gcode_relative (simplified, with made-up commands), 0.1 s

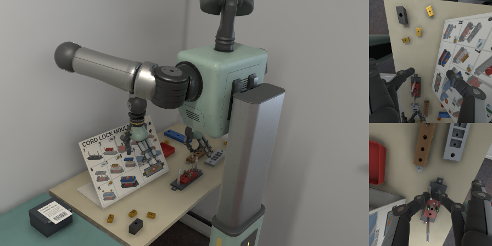R 330 -241 121, 3 -11 -99, -90 -44 2, 0, tips 0 -9 145, 23 88 141, 0 8 146, -23 88 141. L 337 129 232, 0 0 -100, 99 11 0, 66, tips 0 43 145, 23 -102 129, 0 -41 147, -23 -98 133. Base. Camera -629 968 1018, 58 -68 -44, -73 -68 8

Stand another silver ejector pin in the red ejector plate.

T1 G91 G1 X-10.8 Y21.5 Z6.3 A-1.0 B-0.9 C2.0 S0.6
T2 G91 G1 X0.0 Y0.4 Z-0.1 A0.0 B0.0 C0.0 S67.2
